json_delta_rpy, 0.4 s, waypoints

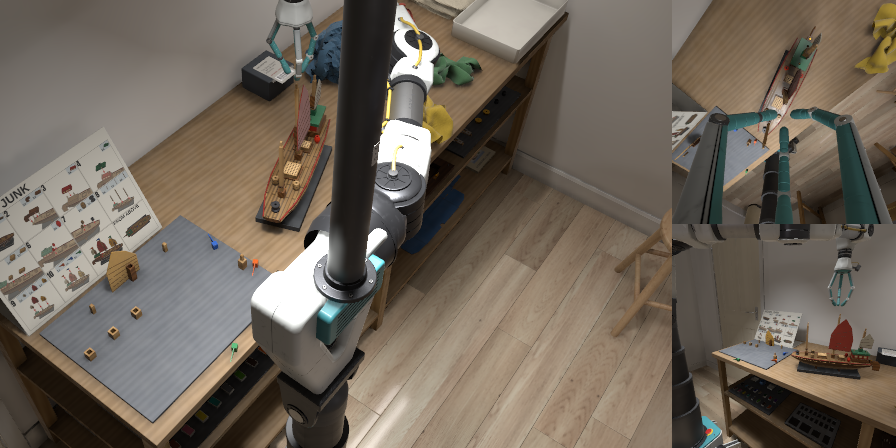R 542 -618 368, -4 0 -100, -95 -30 3, 24, tips 0 -19 199, 16 9 199, -16 9 200. Base. Camera -368 540 1524, 36 -54 -76, -80 -59 5

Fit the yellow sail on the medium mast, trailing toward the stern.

{"arm": {"position": {"x": 28.6, "y": 156.1, "z": -30.3}, "rotation": {"roll": -0.6, "pitch": -0.4, "yaw": -21.6}, "grip": 0.15, "thumb": {"thumb_x": 0.0, "thumb_y": -0.1, "thumb_z": 0.0}, "index": {"index_x": 0.8, "index_y": 0.8, "index_z": 0.0}, "middle": {"middle_x": -0.8, "middle_y": 0.8, "middle_z": 0.0}}, "base": {"forward": 0.0, "left": -0.1, "turn_left": 0.0}}
